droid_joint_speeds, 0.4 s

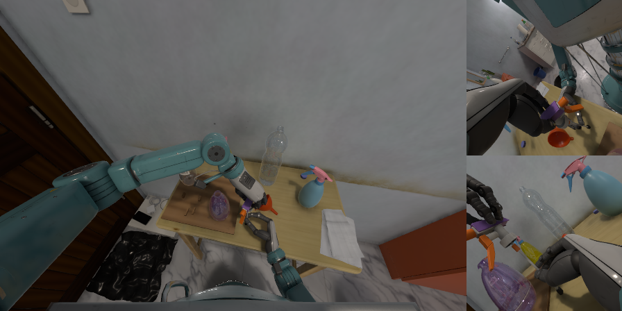R joints -17 3 -18 78 -8 34 90, 361 -59 74, 52 85 0, 85 -52 7, 0, tips 16 38 124, 23 54 125, 7 53 125. L joints 65 18 -76 99 86 -66 -52, 357 -54 213, 14 -9 -99, 52 85 0, 17, tips 13 -28 124, 21 -60 125, 4 -61 126. Torso joints 414. Base. Head 0 46. Camera 117 0 672, 70 0 -72, 0 -100 0

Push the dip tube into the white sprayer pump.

[0.00, 0.00, 0.00, 0.00, 0.00, 0.00, 0.00, 1.00, 0.000, 0.000, 0.000, 0.000, 0.000, 0.000, 0.000, 0.000, 0.000, 0.00, 0.00, 0.00, 0.02, -0.01, 0.00, 0.01, 0.98, 0.000, 0.000, 0.000, 0.000, 0.000, 0.000, 0.000, 0.000, 0.000, 0.000, 0.000, 0.000, 0.000, 0.00, 0.00]
